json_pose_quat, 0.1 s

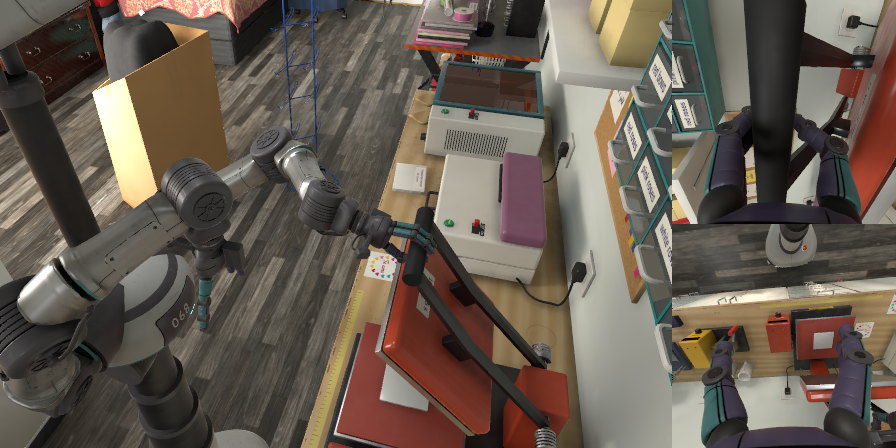R 256 -75 1304, 0 0 -100, 0 100 0, 83, tips 0 -50 96, 8 49 97, -8 49 97. L 507 94 1286, 96 -12 -24, -24 3 -97, 14, tips 0 10 96, 8 -16 98, -8 -14 98. Camera 515 -453 1817, -19 72 -67, 97 26 0
{"right": {"position": [0.256, -0.075, 1.304], "rotation": [0.000, 0.000, -1.000, 0.000], "gripper": 0.083, "thumb": [0.000, -0.050, 0.096], "index": [0.008, 0.049, 0.097], "middle": [-0.008, 0.049, 0.097]}, "left": {"position": [0.507, 0.094, 1.286], "rotation": [0.408, -0.523, 0.590, -0.460], "gripper": 0.014, "thumb": [0.000, 0.010, 0.096], "index": [0.008, -0.016, 0.098], "middle": [-0.008, -0.014, 0.098]}}

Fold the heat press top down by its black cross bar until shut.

{"left": {"position": [0.467, 0.093, 1.242], "rotation": [0.379, -0.545, 0.616, -0.425], "gripper": 0.000, "index": [0.008, -0.005, 0.095], "middle": [-0.008, -0.007, 0.096]}}
